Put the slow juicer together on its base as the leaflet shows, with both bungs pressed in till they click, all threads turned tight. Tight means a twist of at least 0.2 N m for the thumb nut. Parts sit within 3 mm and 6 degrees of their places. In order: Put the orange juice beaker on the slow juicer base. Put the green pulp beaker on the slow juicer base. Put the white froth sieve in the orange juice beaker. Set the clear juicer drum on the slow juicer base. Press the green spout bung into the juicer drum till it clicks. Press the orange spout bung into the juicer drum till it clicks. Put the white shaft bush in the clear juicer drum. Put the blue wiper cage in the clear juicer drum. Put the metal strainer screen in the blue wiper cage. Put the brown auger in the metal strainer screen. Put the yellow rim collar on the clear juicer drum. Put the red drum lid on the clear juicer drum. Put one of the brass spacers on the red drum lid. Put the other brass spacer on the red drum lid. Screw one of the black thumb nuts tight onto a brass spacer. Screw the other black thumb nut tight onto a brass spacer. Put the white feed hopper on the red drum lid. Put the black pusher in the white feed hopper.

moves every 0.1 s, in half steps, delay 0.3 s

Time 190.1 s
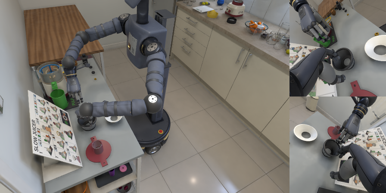C544 R410708454500600501534501406055t515512625i524582625m506582625r490540566l479539559e398659553 L429715419499600500556501417054t515488625i524418626m506418625r490460566l479461559e517660405

R504506498
R501500502
hold
hold
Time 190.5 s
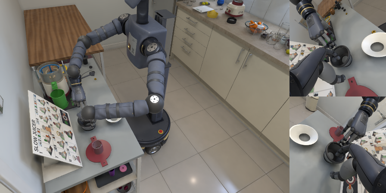C544 R414715449500600500534500406055t515512625i524582625m506582625r490540566l479539559e400661550 L430716418500600500556500417054t515488625i524418626m506418625r490460566l479461559e518660405

hold
R498522501 L498520501
R497542499 L498540501
R497548499 L498548501
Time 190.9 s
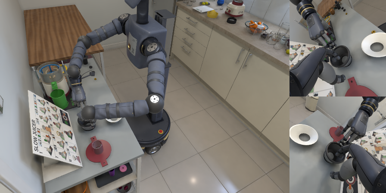C544 R414715449500600500534500406055t515512625i524582625m506582625r490540566l479539559e400662550 L430716418500600500556500417054t515488625i524418626m506418625r490460566l479461559e518660405

R499540498 L499540498
R500524500 L500524500
R501508502 L500506500
hold
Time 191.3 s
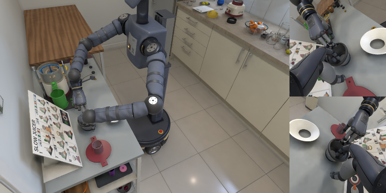C544 R413725449500600500534500406055t515512625i524582625m506582625r490540566l479539559e402667549 L429725418500600500556500417054t515488625i524418626m506418625r490460566l479461559e517663407

hold
R498498505 L504500494
R496498512 L506500489
R495498513 L508500488
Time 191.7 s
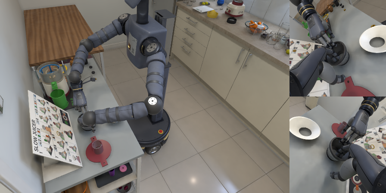C544 R414726449500600500534500406055t515512625i524582625m506582625r490540566l479539559e402667549 L429725418500600500556500417054t515488625i524418626m506418625r490460566l479461559e516664407

R496500512 L508498492
R496500510 L506500493
R495500509 L506500493e501490497
Ri500497500m500496500 L504500494m501504500
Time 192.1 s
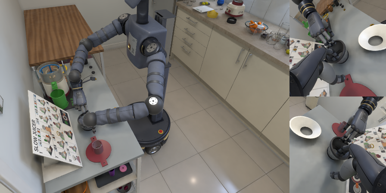C544 R413725451500600500534500406057t515512625i524583625m506584625r490540566l479539559e401667552 L431725416500600500556500417056t515488625i524417626m506416625r490460566l479461559e517664407

R498500505i500496500m500494500 L502498495i500504500
R498488505501502502500i500495501 L502486495i500505499m500506500
R497470503i500494500m500493499 L502470495i500506499m500507500
R495448504m500492499 L502446495m499508500
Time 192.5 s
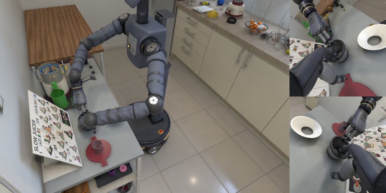C544 R413725452500600500534499406059t515512625i524585625m506586626r490540566l479539559e401667553 L431725415500600501556501417058t515488625i524415626m507414625r490460566l479461559e518662406

R496432506502500499500i499493500m500491499e484460504 L503428497i499507500m499508499
R494412507i499493500m499491499e482448503 L498408496m499509499
R492396508i499492500m499490499e483444505 L497394497i499508500
R489390509m499490498e484442504 L496388500m499510498
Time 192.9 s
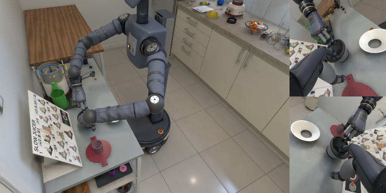C544 R413715452500600500534500406058t515512625i524584625m507585626r490540566l479539559e399662553 L431715415500600501555501417058t515488625i524415625m507415626r490460566l479461559e519659405

R486390512m499490498e486440508 L494388500i499508500
R480390515i499492499m499489497 L489388505i499508500m499510498
R475390519i499491499 L483390507i499509500m500511498
R467394524 L476392510
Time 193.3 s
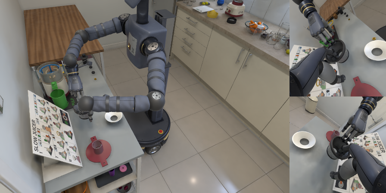C544 R411692453500600500534500406057t515512625i524584626m506584626r490540566l479539559e395649554 L429692416499600501555501417057t515488625i524416625m506416626r490460566l479461559e517652404

R458400530m500489498 L467396516i500509499m500511498e451464503
R447408539 L456406525m499512498e440462507
R436418548i500491499 L445418535i500510499e425464513
R422436558m499488498 L432436545m499512497e420468520
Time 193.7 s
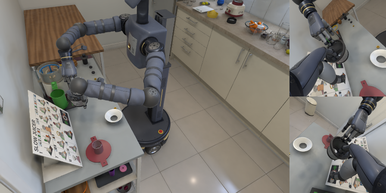C544 R406669456500600500534500406056t515512625i523583625m506583625r490540566l479539559e394639555 L424669420499600501555501417057t515488625i524417626m507416626r490460566l479461559e508646404

R413454568 L424452553m499512497
R409466574 L420464559m499512497
R411470578 L422470562m499512497
R415474583e490486550 L425472565i499510499
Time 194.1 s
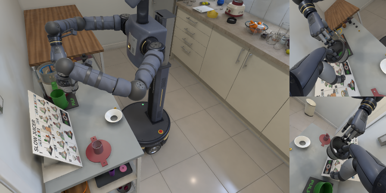C544 R391655466500600500534500406056t515512625i524582625m506583625r490540566l479539559e392632562 L409655431500600501555501417056t515488625i524418625m507417625r490460566l479461559e491639408

R419476587m499488498e492484553 L429474570m499512498
R421484591 L431480574
R424492594i499491500m499487497 L432492578m499513498
R425510596 L437510578e443484551
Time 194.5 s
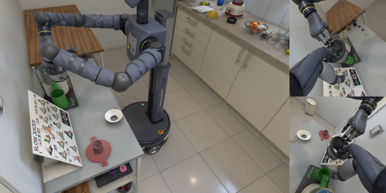C544 R374650482500600499534499406056t515512625i524582625m506583625r490540566l479539559e390630572 L392649447500600501555501416055t515488625i524418625m506417625r490460566l479461559e473634418

R427524595 L438524575
R430536594i499491499m500487497 L439534573
R434542592e498516548 L441542572
R436544587m500486497e500514541 L446544568
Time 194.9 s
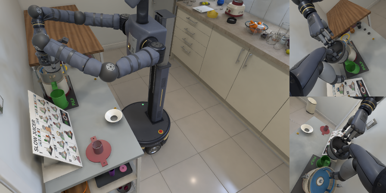C544 R359651500500600499534499406056t515512625i524582626m506583625r490540566l479539559e388632582 L377651465500600501555501416055t515488625i524418625m506418625r490460566l479461559e460631430

R441540583e500514532 L450538562
R452528567e499506520 L460526545498498501500
R466514549m499487497 L474514526
R479504528 L488504507i499509500
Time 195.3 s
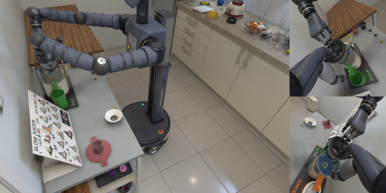C544 R346660517500600499534499406055t515512625i524581625m507582625r490540566l479539559e388636590 L364660482500600501555501417054t515488625i524419625m506418625r490460566l479461559e449633444

hold
hold
Lm500512497
hold
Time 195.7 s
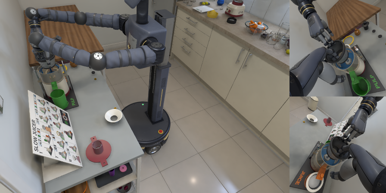C544 R342661522500600500534499406055t515512625i524581625m507582625r490540566l479539559e388636591 L360661487500600501555501417055t515488625i523418626m506418625r490460566l479461559e446633451

R496504510m499486497 L502502488
R495518509501502502500 L501516487m499512497
R495534509i500492500 L501534487498498501500i500508499
R493550509i500493500 L501552487
